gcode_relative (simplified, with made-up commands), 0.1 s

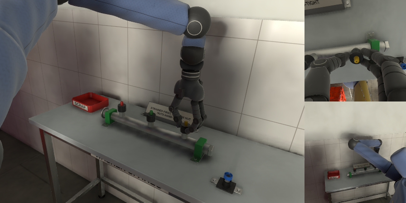R 466 -746 904, -1 0 -100, -87 -49 1, 25, tips 0 -24 176, 15 23 178, -15 24 177. Base. Camera -159 -408 1293, 87 -29 -40, -30 -95 4

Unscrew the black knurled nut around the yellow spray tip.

G91 G1 X0.0 Y0.0 Z0.0 A0.0 B0.0 C9.6 S9.7
